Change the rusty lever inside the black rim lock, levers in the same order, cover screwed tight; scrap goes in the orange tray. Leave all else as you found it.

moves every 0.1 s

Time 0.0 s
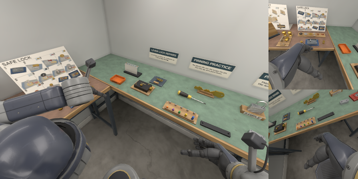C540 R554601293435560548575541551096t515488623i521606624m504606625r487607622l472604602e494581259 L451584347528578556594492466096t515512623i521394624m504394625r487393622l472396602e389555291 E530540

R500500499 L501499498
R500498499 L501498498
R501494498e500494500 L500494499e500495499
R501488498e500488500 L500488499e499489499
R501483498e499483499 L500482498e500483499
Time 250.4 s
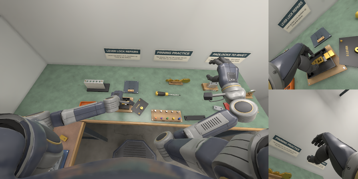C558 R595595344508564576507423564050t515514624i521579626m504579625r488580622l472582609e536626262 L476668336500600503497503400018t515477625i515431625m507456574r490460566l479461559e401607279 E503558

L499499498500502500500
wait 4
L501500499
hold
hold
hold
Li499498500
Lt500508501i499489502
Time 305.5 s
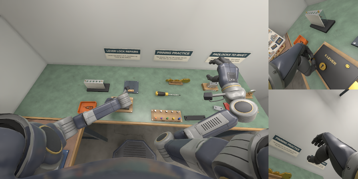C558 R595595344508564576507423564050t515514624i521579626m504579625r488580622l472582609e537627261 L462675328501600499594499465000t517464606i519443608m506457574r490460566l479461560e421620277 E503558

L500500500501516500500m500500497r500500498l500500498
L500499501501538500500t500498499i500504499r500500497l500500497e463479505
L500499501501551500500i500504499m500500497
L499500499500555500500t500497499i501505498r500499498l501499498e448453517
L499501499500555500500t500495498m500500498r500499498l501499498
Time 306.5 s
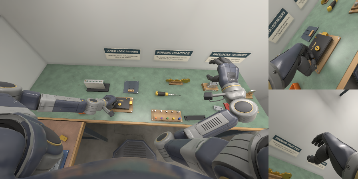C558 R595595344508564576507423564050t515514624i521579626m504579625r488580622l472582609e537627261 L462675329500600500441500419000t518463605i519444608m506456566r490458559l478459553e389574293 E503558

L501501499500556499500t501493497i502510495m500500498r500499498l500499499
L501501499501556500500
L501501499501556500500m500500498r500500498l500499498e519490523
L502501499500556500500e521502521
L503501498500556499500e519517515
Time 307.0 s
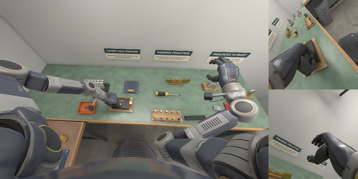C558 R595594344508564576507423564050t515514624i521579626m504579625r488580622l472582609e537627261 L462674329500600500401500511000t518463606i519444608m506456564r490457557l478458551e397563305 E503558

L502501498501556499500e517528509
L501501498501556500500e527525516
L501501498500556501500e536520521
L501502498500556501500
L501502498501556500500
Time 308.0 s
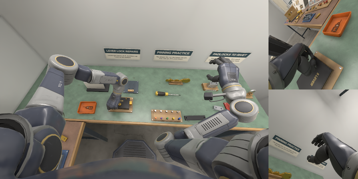C558 R595594344508564576507423564050t515514624i521579626m504579625r488580622l472582609e536627261 L462674328500600499556501583000t518464606i519445608m506456563r490458556l478458551e430573322 E503558

L502501499500482500500t500503500i499496500
L501501500501452499500t500504501i499495500
L500500500501444499500i499495500m500500503r500501502l500501502
L500500500500444499500t500501500m500501506l500502504
L501500500500444500500i500497500
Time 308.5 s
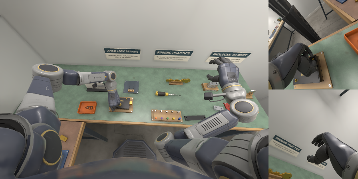C558 R595594344508564576507423564050t515514624i521579626m504579625r488580622l472582609e537627261 L463675328500600500472500596005t517468606i518439607m506457568r490459558l478460554e417577315 E503558

L501500500500444500500r500500502l501501502
L501499500500444499500l501500501
L500499500500444499500r500500502
L499500500500445500500r500500502l500500501
L499500499500446500500m500500502r500501503l500500502
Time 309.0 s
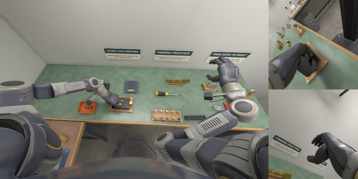C558 R595594344508564576507423564050t515514624i521579626m504579625r488580622l472582609e537627261 L463675329500600500403500523006t517468606i518437607m506457569r490459561l478460556e394579298 E503558

L499500500500446500500i500500501r500500502
L500499500500456500500r500501502e486485488
L500499502501474500500i499499501
L502500502501487500500
L502501501500491500500i499498501
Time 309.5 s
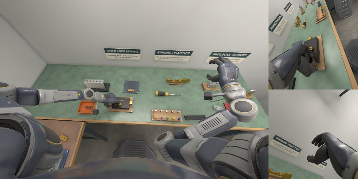C558 R595594344508564576507423564050t515514624i521579626m504579625r488580622l472582609e537627261 L462675329501600500406501466005t517468606i518439607m506457571r490460564l478460557e388572292 E503558

L502500500500492500500
L501500498500492501500i499497501
L501500498500492501500
L501500499500492500500i499498501
L502500500500491500500e509487515
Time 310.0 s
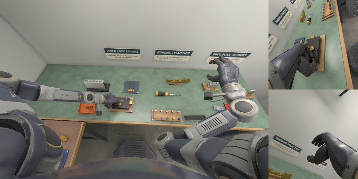C558 R595594344508564576507423564050t515514624i521579626m504579625r488580622l472582609e537627261 L462675329501600500413501451006t517468606i518437608m506457571r490460564l478460557e391566298 E503558

Re498498504 L501499500501491500500e507492510
L499500500501491501500e502500502
L499500499500491501500e498504497
L499500498499489500500i499500500
L500500498500474500500
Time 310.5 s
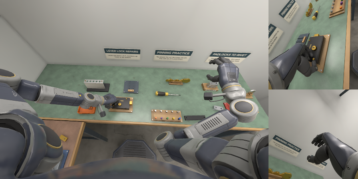C558 R595594344508564576507423564050t515514624i521579626m504579625r488580622l472582609e537626262 L462675329501600500425501434006t517468606i518437608m506457571r490460564l478460557e391565299 E503558

L500500499500456500500e493532481
L500500498500446500500
L499500497499444500500i500501499
L499500498500444501500
L500500499500444501500
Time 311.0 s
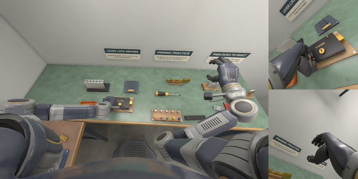C558 R595594344508564576507423564050t515514624i521579626m504579625r488580622l472582609e537627262 L462675328501600500515499401006t517468606i518437608m506457571r490460564l478460557e392591286 E503558

L501500499500444500500m500500501r500500501l500501501e541561482
L501500499500444500500t500497500i500503500m500500503r500500502l501501503
L501499499501444501500t500496500i501505500e555548486
L501499499500446501500t500496500
L500501497500464501500i501505500
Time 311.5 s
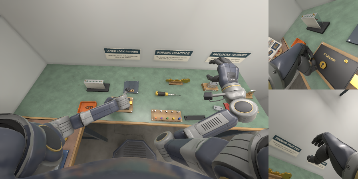C558 R595595344508564576507423564050t515514624i521579626m504579625r488580622l472582609e536627261 L462675328501600499592498460000t518464606i519442608m506457574r490460566l479461560e417618277 E503558

L499501497500486501500i500505500
Lt500499500i499500500
Lt500502500i500501500
L500500499500502500500t501498498i501504498m500500499r500500499l500500499
L500500501501518500500m500500497r500500498l500500498e482491504
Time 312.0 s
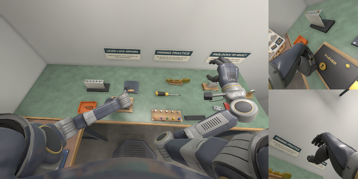C558 R595595344508564576507423564050t515514624i521579626m504579625r488580622l472582609e536627261 L462675328501600500592499461000t518464605i519444608m506457573r490460565l479461559e421620277 E503558

L500499502501539500500t500497499r500500497l500500497
L500500501501552500500i501505498m500500497e449463512
L499500499500555500500t500497499m500500497r499499498l500499498
L499500499500556500500t501496498i501506497r499499498l500499498e453444518
L500501499500556500500t501495498m500500498r500499498l500499498
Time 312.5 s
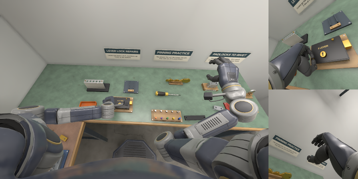C558 R595594344508564576507423564050t515514624i521579626m504579625r488580622l472582609e537627262 L462675329500600500519500402000t518464606i519445608m506457569r490459561l479460556e397599283 E503558

L500501499500556500500t500494498i501507497m500499498r500499497l500499498e472437522
L500500499500556500500t500493497i501507496m500499498l500499498
L501501499500556500500
L501501499500556500500i501509495m500500497r500499498l500500498
L501501499500556500500t500493497i501510495r500499498
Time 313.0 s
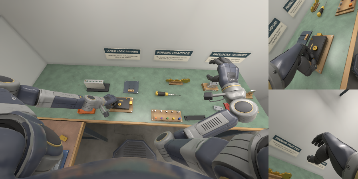C558 R595595344508564576507423564050t515514624i521579626m504579625r488580622l472582609e537627261 L462675329500600500424500435000t518463606i519444608m506456565r490458558l478459553e389569296 E503558

L501501499501556500500
L501501499501556499500m500499498r500499498l500499499e519492522
L502500499500556499500e520505519
L502500499500556500500e518519513
Re499500504 L502501499501556500500e518529510
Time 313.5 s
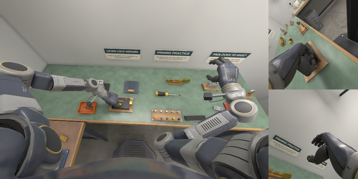C558 R595595344508564576507423564050t515514624i521579626m504579625r488580622l472582609e537627261 L463675328501600500406501534000t517463606i518444608m506455563r490457556l478458551e399566306 E503558

L501501499501555500500
L501501499501556500500e536519521
L501501498500556500500
L501501498500555500500
L501501498501556500500e542504519
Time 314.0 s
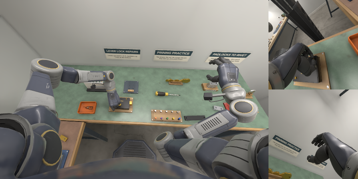C558 R595595344508564576507423564050t515514624i521579626m504579625r488580622l472582609e536626261 L462675328501600500483500598000t517464606i519445608m506455563r490457556l478458551e417573317 E503558

L500501498501556500500e537504514
L500501498500556500500t501497499i501504498e533503510
L500501498500555500500t500501500i500499500e529500508
L501501498500522500500t500502500i500498500
L502501499500477500500t500503501i500496500
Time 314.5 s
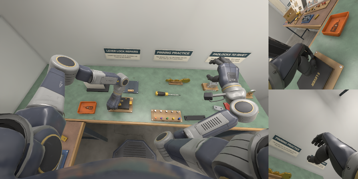C558 R595595344508564576507423564050t515514624i521579626m504579625r488580622l472582609e536626262 L462675328500600500550501587001t517465606i519444608m506455563r490457556l478458551e430574322 E503558

L501500500501451499500t500504501i499495500
L500500500501445499500t500503500
L500500500500444499500t500501499i499497500
L501500500500444500500i499497501
L501500500500444500500
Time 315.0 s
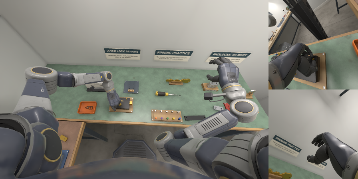C558 R595594344508564576507423564050t515514624i521579626m504579625r488580622l472582609e537626261 L463675328500600500450500587006t517468606i518439608m506455563r490457556l478458551e412578313 E503558

L500500500500444499500
L499500500500445499500
L499500500500445500500e463502461
L499500499500445500500
L500500500500446500500
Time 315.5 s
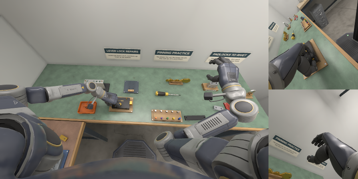C558 R595594344508564576507423564050t515514624i521579626m504579625r488580622l472582609e537626262 L462675329500600499400500500006t517468606i518439608m506455563r490457556l478458551e391578293 E503558

L500500500500459500500
L501499501501476499500i499497502
L502500501501488500500
L501500501500491501500
L501501500500492501500
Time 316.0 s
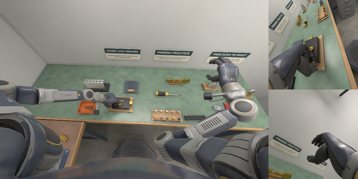C558 R595594344508564576507423564050t515514624i521579626m504579625r488580622l472582609e537626262 L462675329501600500407501463006t517468606i518439609m506455563r490457556l478458551e388571293 E503558

L501501499500492501500
L501500498500492501500
L501500499500492500500
L501500499500491500500
L501500500501491500500e506495508
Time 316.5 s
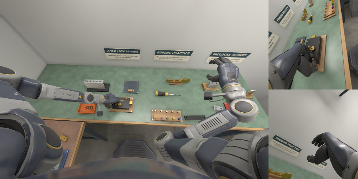C558 R595594344508564576507423564050t515514624i521579626m504579625r488580622l472582609e537627262 L462675329501600500415501448006t517468606i518438609m506455563r490457556l478458551e392564301 E503558

L500500500501492500500e498504497
L499500499500492501500e496507494
L499501498499488501500i499500500
L500501499500471500500
L500500499500454500500e493534480
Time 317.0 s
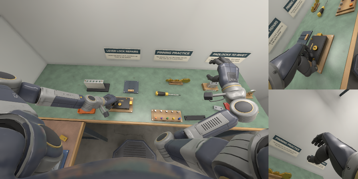C558 R595594344508564576507423564050t515514624i521579626m504579625r488580622l472582609e537627261 L462675329501600500439501421006t517468606i518439608m506455563r490457556l478458551e391567298 E503558

L499500498500446500500
L499500497500444500500
L500500498500443500500e519564476
L500500499500443500500
L501500499500444501500e542561482
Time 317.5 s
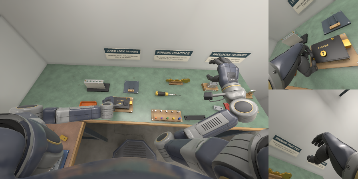C558 R595594344508564576507423564050t515514624i521579626m504579625r488580622l472582609e537627261 L462675328501600500538499407006t517468606i518439608m506455563r490457556l478458551e396598284 E503558

Re498499504 L502500499500444501500t500496501i500505500m500502512r500503510l501503508
L502500499500444501500i501506500
L501500498500448500500t500496500i501506499e553536490
L499501497500466501500i500500499
Lt500498500
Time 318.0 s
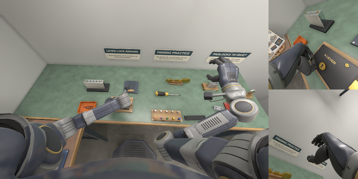C558 R595594344508564576507423564050t515514624i521579626m504579625r488580622l472582609e536626262 L462675328501600499594499465000t518463606i519443608m506457574r490460566l479461559e420620277 E503558

L500500499501498500500t500503500i500501500
Lt500500498i501505498m500500498r500500499l500500499
L499500499501503500500m500500497r500500497l501499498
L500500501501521500500t501498499m500500497l501500497
L501499502501541500500t500498500i500504499m500500497r500500497l501499498e460476506
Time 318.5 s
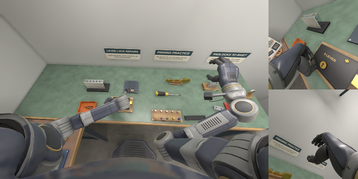C558 R595594344508564576507423564050t515514624i521579626m504579625r488580622l472582609e536626262 L462675328501600500584500446000t518464605i519444607m507457571r490460563l479461557e418619277 E503558

L500499501501552500500m500500497r500499498l500499498
L499500499500555500500t500496499i501505498m500500497r500499498e448450517
L499500499500556500500t500494497i501506497r500499498l500499498
L500500499500556500500i501507497m500499498r500499498e462439520
L500500499500555500500t501493497m500499498r500499498l500500498
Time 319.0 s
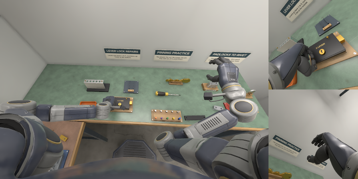C558 R595594344508564576507423564050t515514624i521579626m504579625r488580622l472582609e536626262 L462675329500600500496500400000t518464606i519445608m507456567r490458560l479459554e393592285 E503558

L501501499500555500500i502508496m500499498r499499498e485439525
L501501499500556500500
L501501499500556500500t501492496i502510494m500500498r500499498l500499499
L502501499500556500500
L502501498501557500500m500499498r500500498l500499498
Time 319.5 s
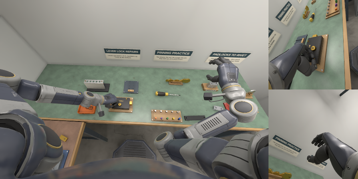C558 R595595344508564576507423564050t515514624i521579626m504579625r488580622l472582609e536626261 L462675329500600500411500454000t518463606i520444608m507456565r490457557l478458552e391565299 E503558

L501500498501557499500
L502500499500556499500e520505519
L502500499500556500500e517521512
L502501499501556500500e519530510
L501501499501556500500
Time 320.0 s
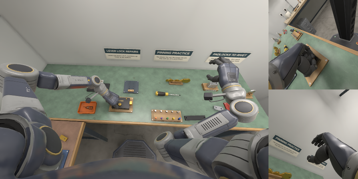C558 R595594344508564576507423564050t515514624i521579626m504579625r488580622l472582609e537627261 L463675328501600500416501554000t519463606i520444608m507455564r490458556l478458551e401569308 E503558

L501501498500556500500e537517522
L501501498500556501500
L501501498500556500500
L501500498500556500500e541506517
L500500498501555500500t500493496i501509495m500500499
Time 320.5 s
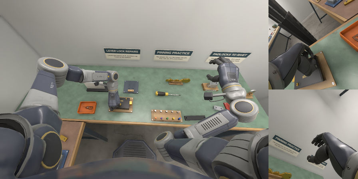C558 R595594344508564576507423564050t515514624i521579626m504579625r488580622l472582609e536626261 L462675328500600500506500600000t519464606i520445608m507455564r490458556l478458551e421573319 E503558

L501500498501555500500t499497498i500504498e532501510
L501500498500554500500t499500500i500499500m500500501e527501507
L502500498500537500500t499502500i500497500m500500501
L503500497500515500500t499504501i500496500
Lt500505501i500495500
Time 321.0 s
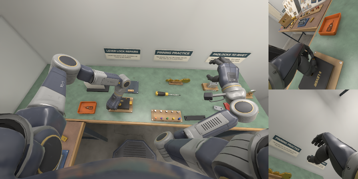C558 R595595344508564576507423564050t515514624i521579626m504579625r488580622l472582609e536627261 L462675327500600500566500576004t519467607i520442608m507455564r490458556l478458551e432573322 E503558

Lt499502500i499495500m500501504r500501502l500501503
Lm500502507r500502506
Li499498500m500501507l501502506
Lr500500504
Lr500500502
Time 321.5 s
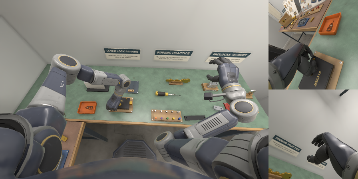C558 R595595344508564576507423564050t515514624i521579626m504579625r488580622l472582609e536627261 L463675327500600500565500576006t518468606i518438608m507456572r490459563l479461557e433573322 E503558

Li499500500r500500502
L500500499
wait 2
L500497499
L500492499
L500487499500499500500m500500501r500500501l500500501
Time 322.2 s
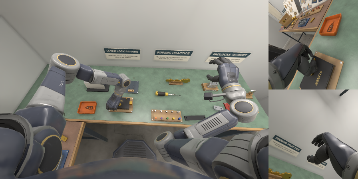C558 R595595344508564576507423564050t515514624i521579626m504579625r488580622l472582609e536627261 L463673327500600500565500576006t518468606i518438608m507456572r490459564l479461558e432572323 E503558

L500485499500497500500m500500502
L501489500500490500500r500500501l500500501
L503495501500481500500r500500501
L505498503500469500500l501500501
L507499504500460500500
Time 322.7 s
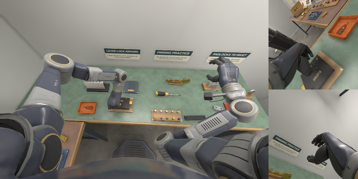C558 R595595344508564576507423564050t515514624i521579626m504579625r488580622l472582609e536627261 L464669329500600500533500594006t518468606i518438608m507456574r490459566l479461559e428571322 E503558

L507500504500453500500
L507500504500450499500
L507500505500449499500
L508499505500448500500
L508499504500448500500
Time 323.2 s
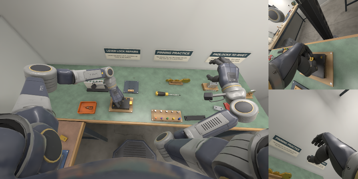C558 R595594344508564576507423564050t515514624i521579626m504579625r488580622l472582609e537627261 L469669332500600500442500581006t518468606i518438608m507456574r490459566l479461559e412576314 E503558

L507500504500448500500
L507500504500449500500
L507499504500449500500
L507499504501448500500
L507499504501451500500
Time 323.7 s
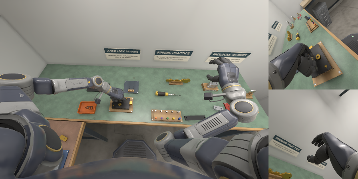C558 R595594344508564576507423564050t515514624i521579626m504579625r488580622l472582609e537627261 L473669335500600500400500497006t518468606i518438608m507456574r490459566l479461559e396574302 E503558

L505499502500466499500
L504499500500481499500
L503500500500487500500
L502500500501489501500
L502500500501489501500
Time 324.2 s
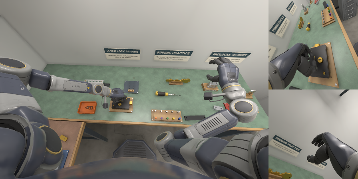C558 R595595344508564576507423564050t515514624i521579626m504579625r488580622l472582609e537627261 L474669336500600500407500463006t518468606i518438608m507456574r490459566l479461559e399563307 E503558

L503499499500489500500
L503498500500489499500
L502499500500489499500e513492510
L502499500500488500500e506498505
L504499501500476500500e505507503
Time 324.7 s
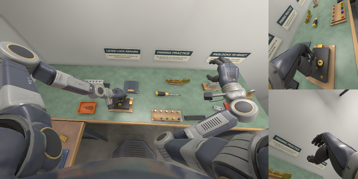C558 R595595344508564576507423564050t515514624i521579626m504579625r488580622l472582609e537627261 L475669337501600500419501441006t518468606i518438608m507456574r490459566l479461559e407556314 E503558

L506500504500459500500e505519502
L506501503500450501500e497540494
L506500501499448501500e493560484
L506500502499447500500e507562487
L507500503500447500500e525555495
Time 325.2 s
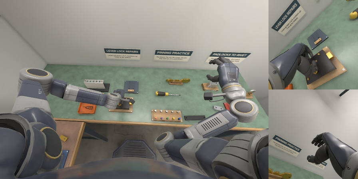C558 R595594344508564576507423564050t515514624i521579626m504579625r488580622l472582609e537627261 L479669339501600500499500400006t518468606i518438608m507456574r490459566l479461559e407578310 E503558

L509500503500447500500e537549499
L510500503500447500500e543543499
Re498499504 L509500503500448501500e546533501
L508500503500450501500e546523502
L507499502501458500500e539516501
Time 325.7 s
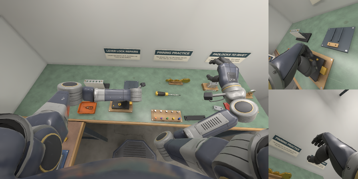C558 R595595344508564576507423564050t515514624i521579626m504579625r488580622l472582609e536626262 L483669341501600499581499441006t518468606i518438608m507456574r490459566l479461559e429598310 E503558

L505500501501467500500e529511499
L502503501500479500500
L501506500500490500500
L500506500
L499505500
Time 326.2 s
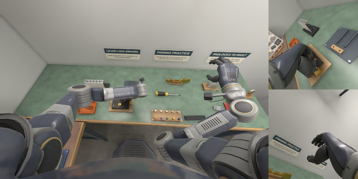C558 R595595344508564576507423564050t515514624i521579626m504579625r488580622l472582609e536626262 L485672341501600500594499465006t518468606i518438608m507456574r490459566l479461559e438602309 E503558

L499502500500500500500
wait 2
L500500499
hold
L500501499
L499503499
